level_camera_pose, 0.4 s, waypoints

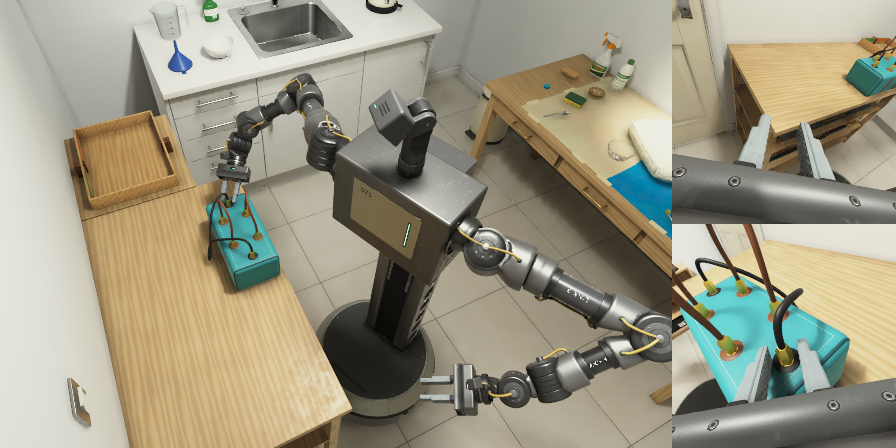R -327 1282 1115, -13 46 -88, -99 0 15, 30. L 269 1172 412, -90 42 12, 14 0 99, 30. Base. Camera 1428, 3 78 62, 100 -4 0
R418821529487546412401500515030 L567793353410542512514500599030 B500500500

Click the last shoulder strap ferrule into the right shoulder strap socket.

R419815535487548413401500515030
